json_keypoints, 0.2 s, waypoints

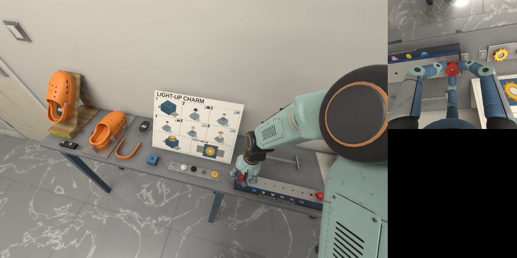R 397 106 61, -1 -1 -100, 62 79 -1, 25, tips 0 -21 146, 18 10 146, -18 10 145. Base. Camera 47 230 730, 63 17 -76, 26 -97 0
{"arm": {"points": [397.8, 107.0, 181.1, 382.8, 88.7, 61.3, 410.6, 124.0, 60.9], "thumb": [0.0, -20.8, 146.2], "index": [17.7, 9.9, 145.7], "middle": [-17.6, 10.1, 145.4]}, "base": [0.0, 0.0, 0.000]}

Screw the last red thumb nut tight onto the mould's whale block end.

{"arm": {"points": [397.8, 106.4, 182.1, 382.8, 100.6, 62.3, 410.4, 112.2, 62.0], "thumb": [0.0, -6.0, 139.3], "index": [0.2, 0.7, 136.7], "middle": [-2.5, 1.1, 137.3]}, "base": [0.0, -0.2, 0.000]}
